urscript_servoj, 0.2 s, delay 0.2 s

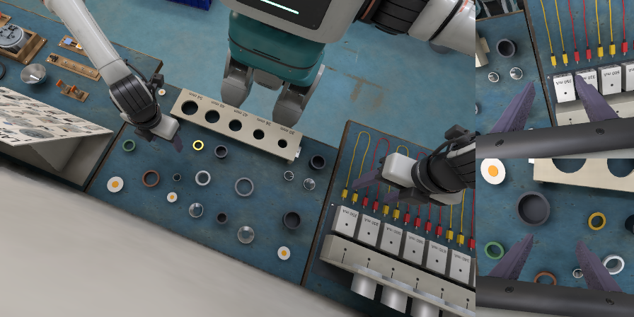R joints 108 35 -121 102 -79 67 -120, 456 -175 60, 0 0 -100, 0 100 0, 75. L joints 119 78 -111 114 -82 95 -145, 381 384 163, 1 0 -100, 0 100 0, 71. Torso joints 334. Base. Camera 600 97 720, -27 -8 -96, -41 91 4
servoj([1.8866, 0.6189, -2.1159, 1.7827, -1.3768, 1.1778, -2.0881]) # right
rq_move(106) # right
servoj([2.0838, 1.3643, -1.9322, 1.9977, -1.4272, 1.6557, -2.5241]) # left
rq_move(115) # left
set_torso([0.334])
set_base([0.000, 0.000, 0.0000])

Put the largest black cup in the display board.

servoj([1.9524, 0.7376, -2.1649, 1.9286, -1.4060, 1.1728, -2.0686]) # right
servoj([2.0828, 1.3636, -1.9325, 1.9963, -1.4278, 1.6548, -2.5248]) # left
